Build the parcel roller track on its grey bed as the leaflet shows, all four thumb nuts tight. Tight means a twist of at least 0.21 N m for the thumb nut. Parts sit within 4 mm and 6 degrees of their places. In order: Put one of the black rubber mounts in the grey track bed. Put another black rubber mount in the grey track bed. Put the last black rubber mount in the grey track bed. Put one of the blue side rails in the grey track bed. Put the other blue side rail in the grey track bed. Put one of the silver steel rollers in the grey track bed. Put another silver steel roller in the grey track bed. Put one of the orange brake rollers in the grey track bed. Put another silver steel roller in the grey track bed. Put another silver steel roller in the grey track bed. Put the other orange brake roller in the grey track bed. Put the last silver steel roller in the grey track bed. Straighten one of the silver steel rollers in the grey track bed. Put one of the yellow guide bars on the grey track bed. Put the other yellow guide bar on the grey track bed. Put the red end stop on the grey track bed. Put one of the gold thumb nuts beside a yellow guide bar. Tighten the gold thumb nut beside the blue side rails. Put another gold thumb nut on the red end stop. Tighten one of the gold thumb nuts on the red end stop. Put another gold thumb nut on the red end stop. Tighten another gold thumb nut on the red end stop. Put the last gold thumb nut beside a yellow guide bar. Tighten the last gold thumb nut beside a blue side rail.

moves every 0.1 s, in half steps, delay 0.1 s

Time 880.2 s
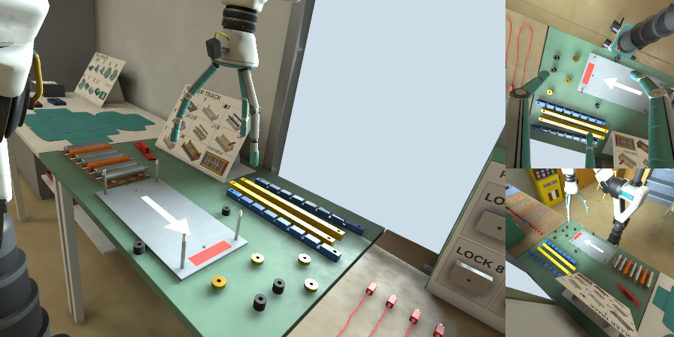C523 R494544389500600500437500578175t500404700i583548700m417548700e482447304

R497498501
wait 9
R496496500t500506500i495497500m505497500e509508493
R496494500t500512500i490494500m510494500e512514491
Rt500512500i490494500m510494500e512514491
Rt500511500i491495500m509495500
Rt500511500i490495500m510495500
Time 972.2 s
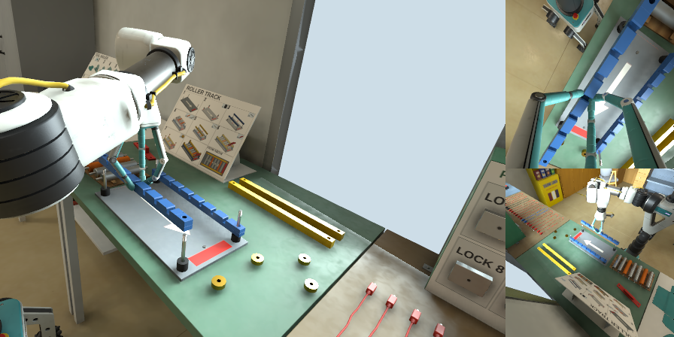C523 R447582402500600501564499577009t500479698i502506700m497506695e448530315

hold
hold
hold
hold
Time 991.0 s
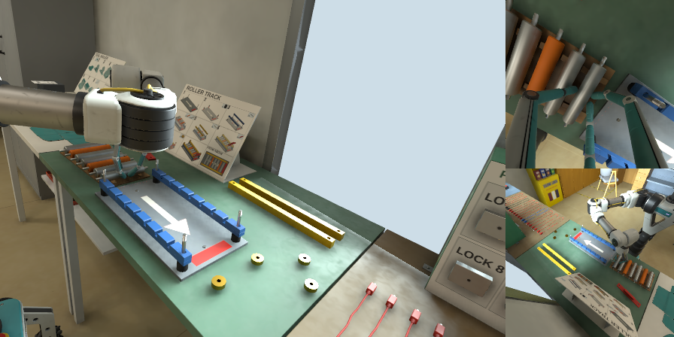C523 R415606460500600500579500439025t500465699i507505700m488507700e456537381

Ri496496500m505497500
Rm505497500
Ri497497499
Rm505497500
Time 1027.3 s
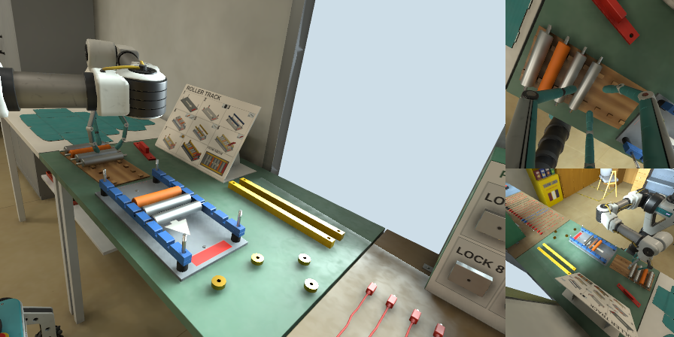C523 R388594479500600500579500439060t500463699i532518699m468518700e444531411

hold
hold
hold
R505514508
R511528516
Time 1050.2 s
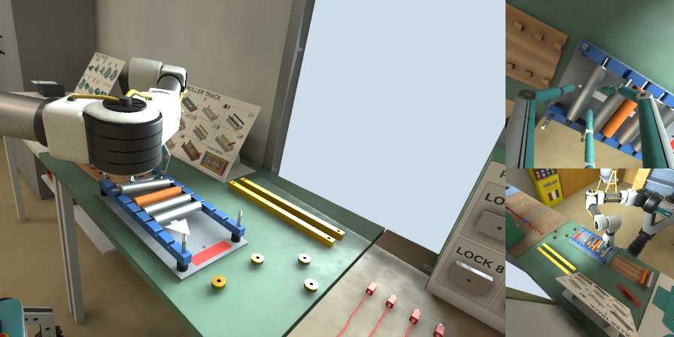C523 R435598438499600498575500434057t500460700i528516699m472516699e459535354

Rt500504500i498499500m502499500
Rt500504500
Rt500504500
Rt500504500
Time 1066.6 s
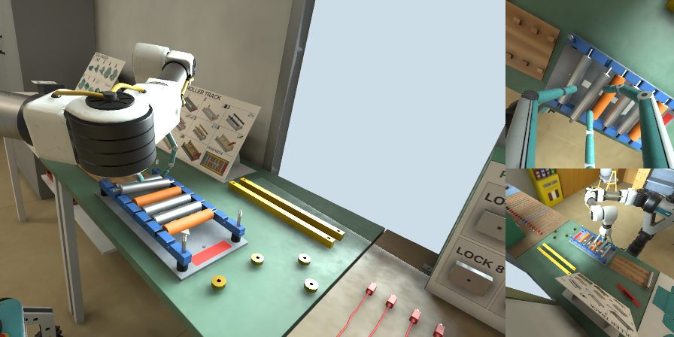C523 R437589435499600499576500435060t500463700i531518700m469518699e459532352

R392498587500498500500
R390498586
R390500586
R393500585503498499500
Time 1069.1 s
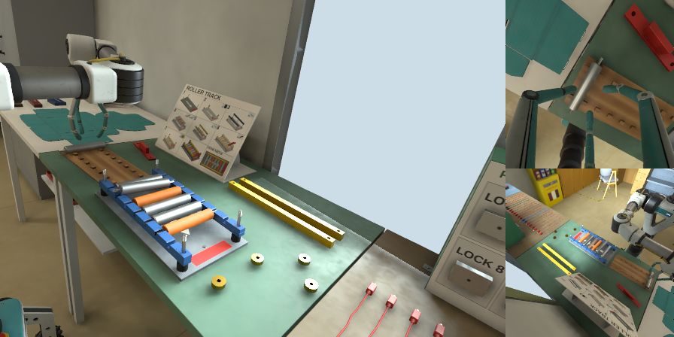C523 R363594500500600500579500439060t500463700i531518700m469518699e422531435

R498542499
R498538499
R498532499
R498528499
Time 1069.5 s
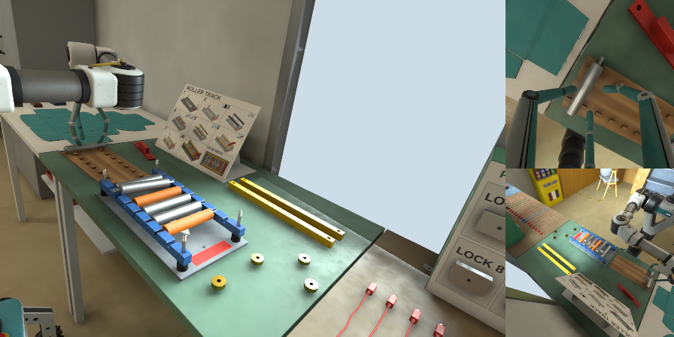C523 R363601500500600500579500439060t500463700i531518700m469518699e423535435

R497526501
R497526501
hold
R498508499
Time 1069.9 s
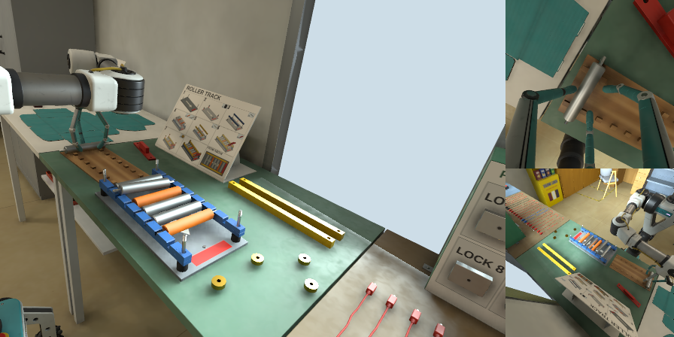C523 R363606500500600500579500439060t500463700i531518700m469518699e423537434

hold
Rt500503500i497498500m502499500
Rt500505500i495497500m504498500
Rt500505500
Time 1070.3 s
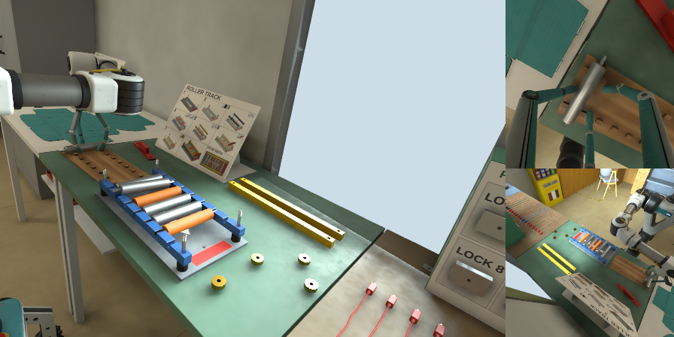C523 R363607500500600500579500439058t500464700i530517700m469518699e423537434

Rt500499500i495497500m504498501
Ri495497500m504498500
Rt500498500i495497500m504497500
Ri495497500m505497500
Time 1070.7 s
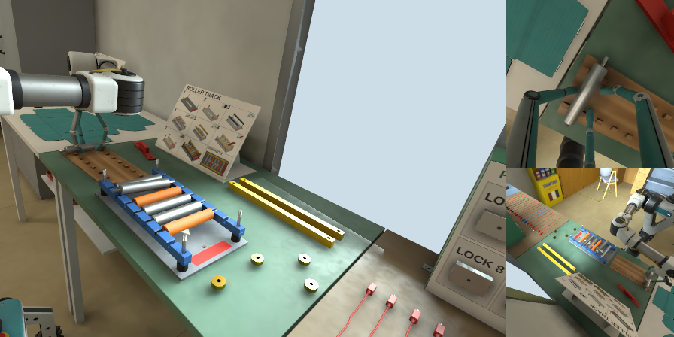C523 R363607500500600500579500439048t500465700i524514700m475515700e423537434

Ri495497500m504497500
Ri495497500m504498500
Ri495497500m505497500
Ri495497500
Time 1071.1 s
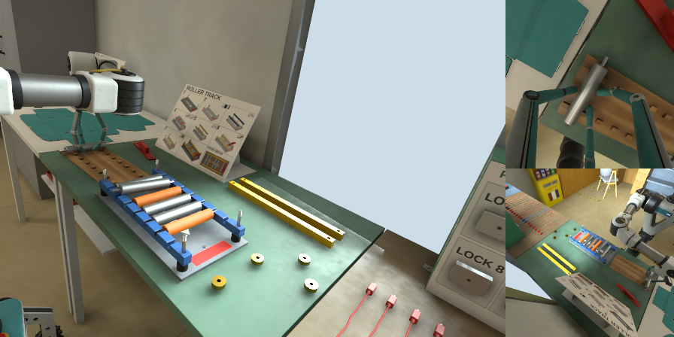C523 R363607500500600500579500439039t500465700i517510700m480512700e423537434

Ri495497500m504497500
Ri495497500m505497500
Ri495497500
Ri495497500m505498500
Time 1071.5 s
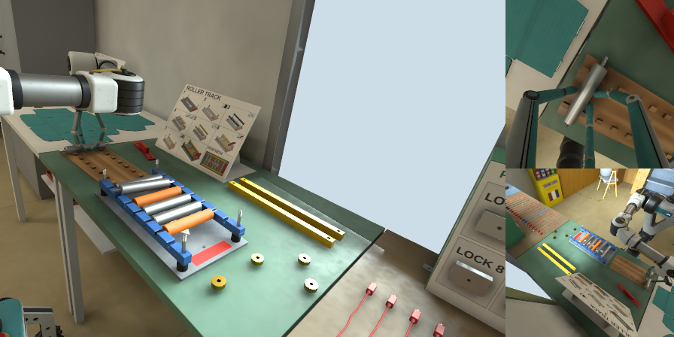C523 R363607500500600500579500439030t500465700i511507700m486508700e423537434

Ri495497500m505498500
Ri495497500m505498500
Ri499499500m504497500
Ri500499499m504497500
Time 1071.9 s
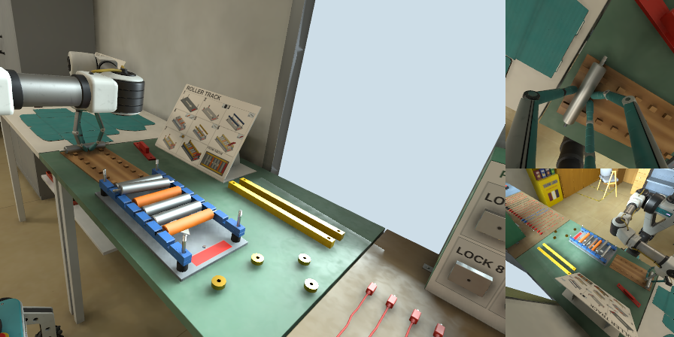C523 R363607500500600500579500439023t500465700i506504700m491505700e423537434

Rm504497500
Rm505497500
Rt500505499i495496498m505497498
Rt500512498i487492495m511493494
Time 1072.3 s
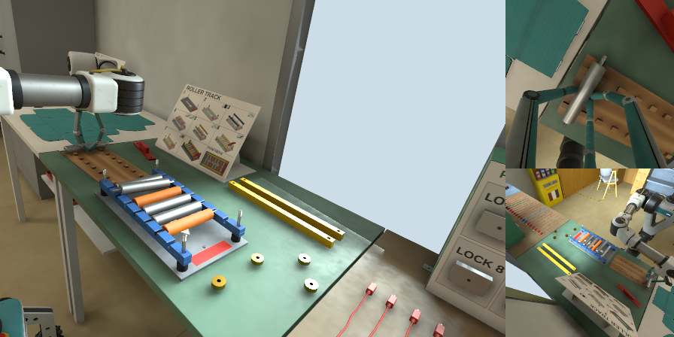C523 R363607500500600500579500439020t500465700i507504699m495504700e423537434

Rt500518496i480488491m518489490
Rt500518496i479488490m519488490
Rt500518495m520488490
hold
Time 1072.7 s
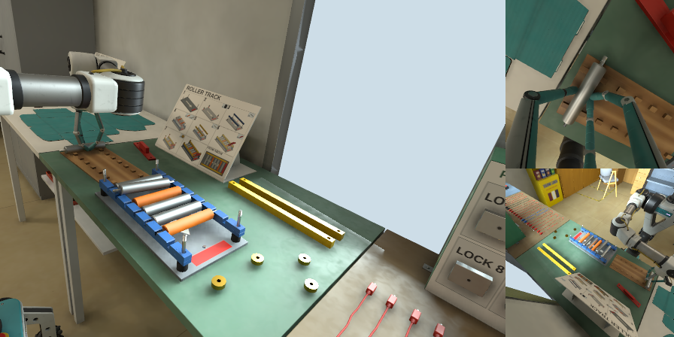C523 R363607500500600500579500439016t500467699i504503699m496503699e423537434

hold
R497476501t500517496i480487490
R498454499
R502434497
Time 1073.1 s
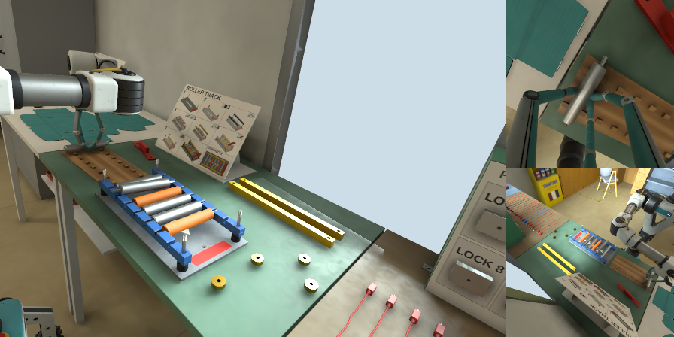C523 R363603500500600500579500439016t500467699i504504699m496503699e423536434

R510430487
R533432468
R559440449
R582452430
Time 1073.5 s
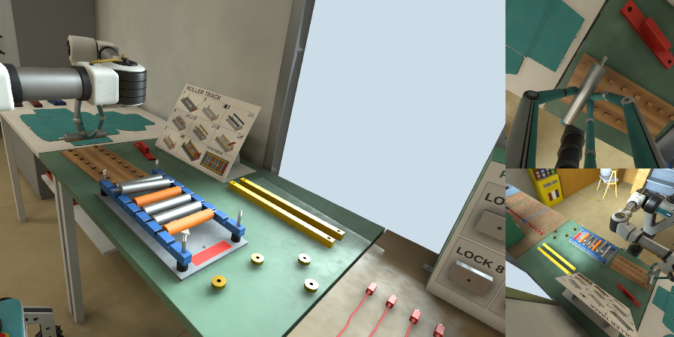C523 R368592495500600500579500439016t500467699i504503699m496503699e428530430

R594462421499502502500
R600470415
R601476414
R601480414498502499500
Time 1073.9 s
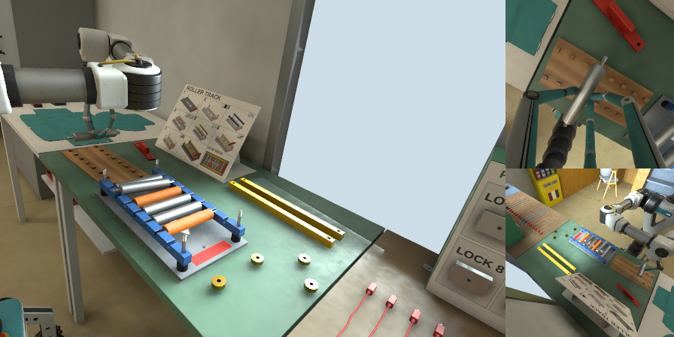C523 R385586480499600501578501438016t500467699i504504699m496503699e442528413

R600484415
R598486414
R598488414
R599490413498502499500
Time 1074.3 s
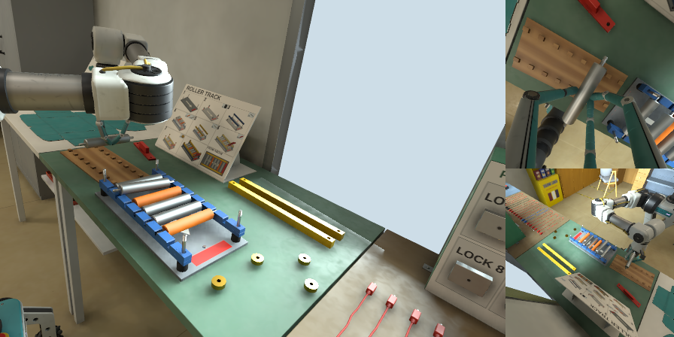C523 R403584464500600501578501437016t500467699i504504699m496503699e453529392

R600492415
R600492415
R600494415
R601496414498502499500e514502373
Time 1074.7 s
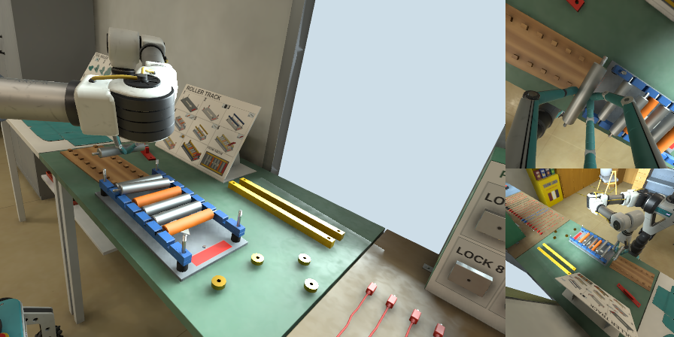C523 R422583449500600501577501437016t500467699i504504699m496503699e458530370

R601496414e506502373
R600496415e500500376
R600498415
R600500415
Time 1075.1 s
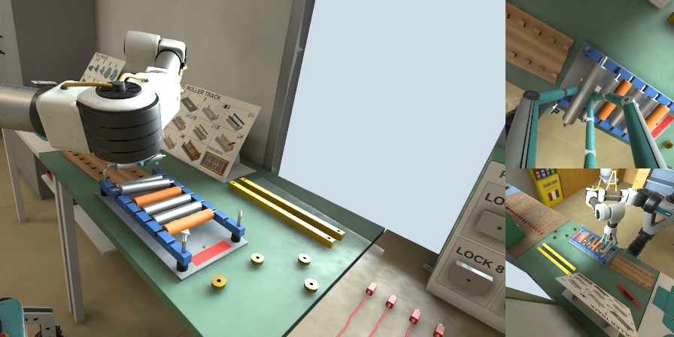C523 R440583433500600500577501436016t500467699i504504699m496503699e458530348

R600502415498502499500
R600504415
R600504415
R601506414500502500500
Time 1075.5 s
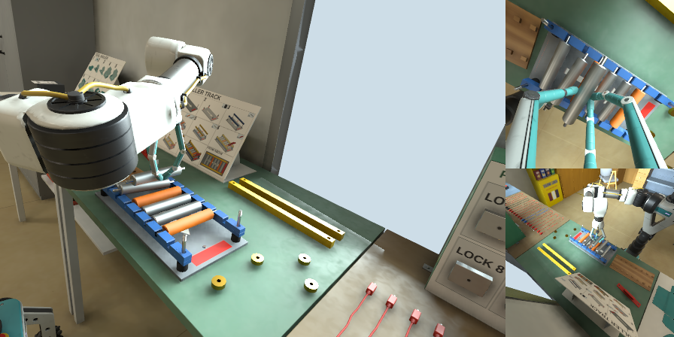C523 R458585417500600500576500435016t500467699i504504699m496503699e454532331

R601508414
R600510415
R597514416499502497500
R591518422
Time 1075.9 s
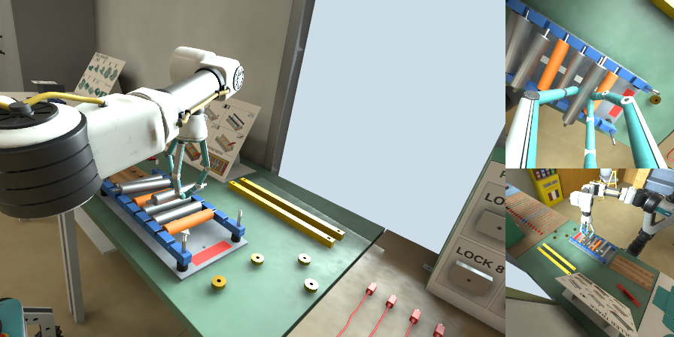C523 R476587401499600500576501435016t500467699i504504699m496503699e450533318

R582522430
R561524448e485500470
R541524464
R518516483
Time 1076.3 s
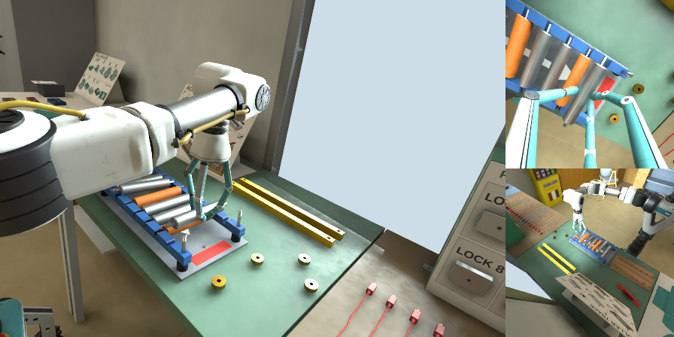C523 R489592390500600500575500434016t500467699i504504699m496503699e447533313

R504506493
hold
R497496501
hold
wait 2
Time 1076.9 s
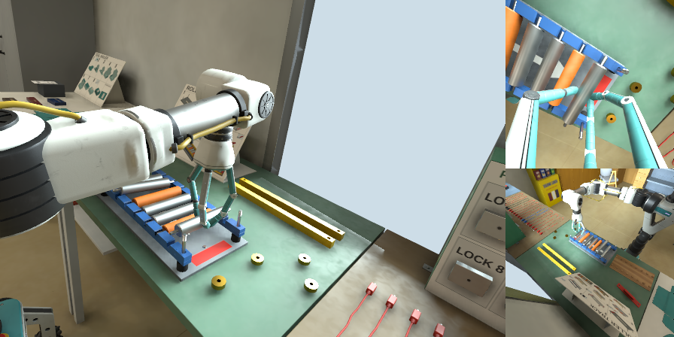C523 R490593389500600500575500434016t500467699i504504699m496503699e447533312

hold
hold
R496496502
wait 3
R496498500
R495504501499500502500
R495510501
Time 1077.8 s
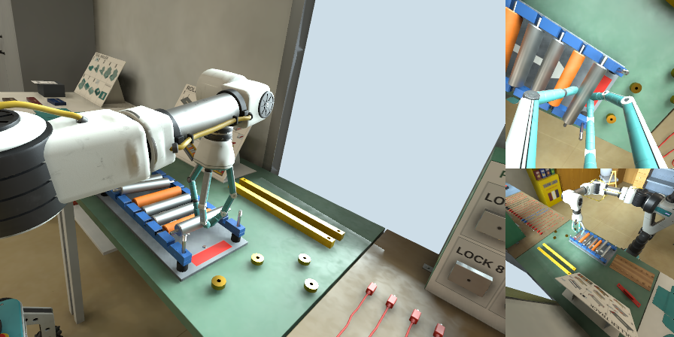C523 R490594390500600500575500434016t500467699i504504699m496503699e447533313

R496516502
R497518501
R497520501
R497518501
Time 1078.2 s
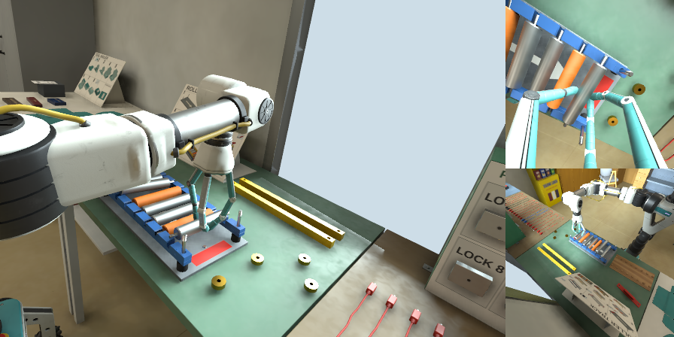C523 R490597390499600499575500434016t500467699i504504699m496503699e447534313

R497516501
R496512500
R496508500
hold
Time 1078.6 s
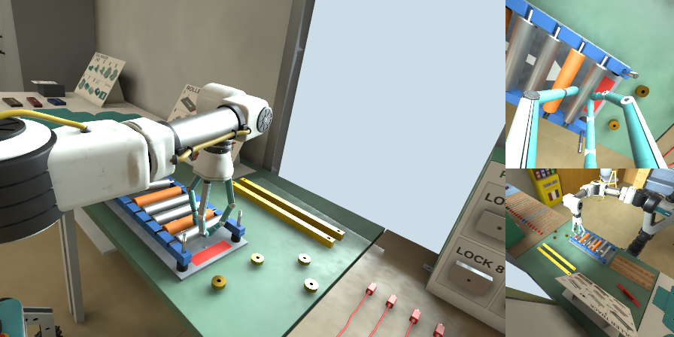C523 R490600390499600499575500434016t500468699i504504699m496504699e447535312

hold
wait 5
R496498502t500509498i490493495m510493495
R493496503t500499500i500500501m500500501
Ri501500500m499500500
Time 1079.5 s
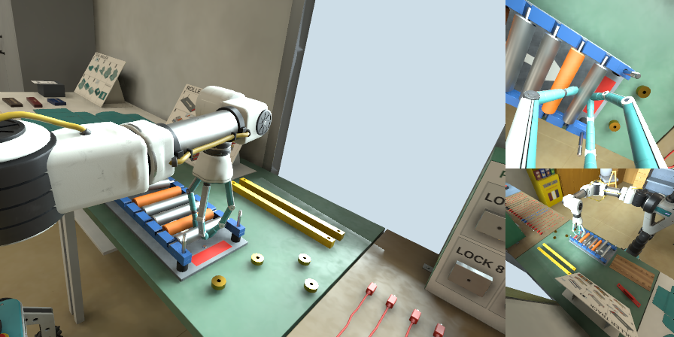C523 R490601390499600499575500434018t500467699i505505699m495505700e447535312

R493494503t500498500i501500500m499500500
R493492503t500498500i502499499m499499499
R493490503t500497500i502500499m498500499
R493486503t500491500i513504499m488504499
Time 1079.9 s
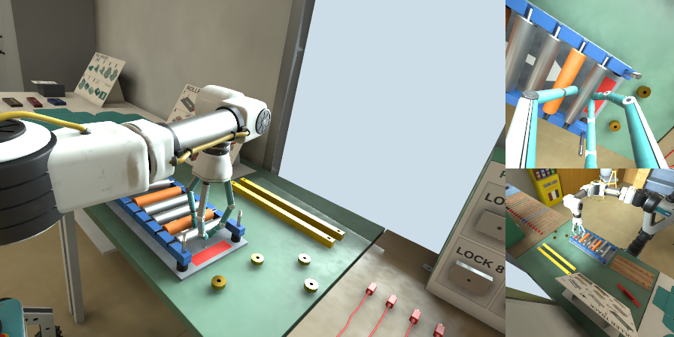C523 R489601390499600499575500434024t500465699i506507699m494507700e447535313

R493484503t500493500i520508499m480507499
R495482504t500496501i525510500m475510499
R496484502t500497501i512506500m488506500
R496488502t500497501i502501501m498502501
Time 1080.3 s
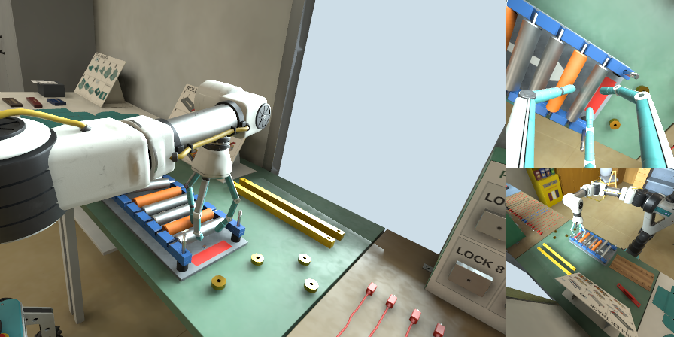C523 R489598391499600500576500434060t500459699i530517699m470517699e447535313

R496492500t500497501i496498501
Rt500498500m503499500
hold
hold
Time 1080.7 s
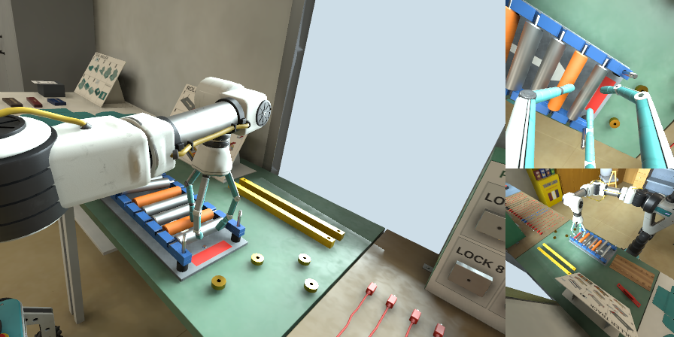C523 R489597391499600500575500434056t500458700i527515700m474516699e447535313

hold
hold
hold
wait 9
Rt500500501
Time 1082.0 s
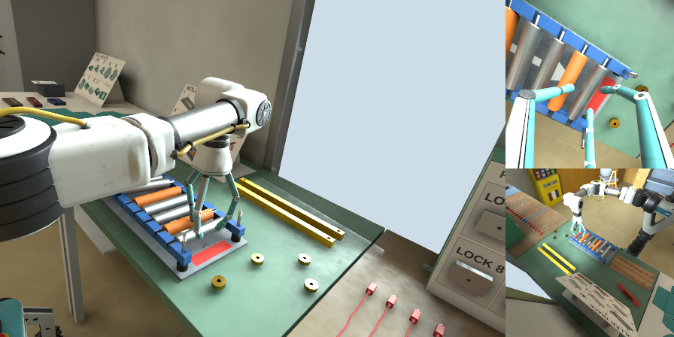C523 R489597391499600500575500434056t500458699i527515700m474516699e447535313

hold
hold
Rt500499500
hold
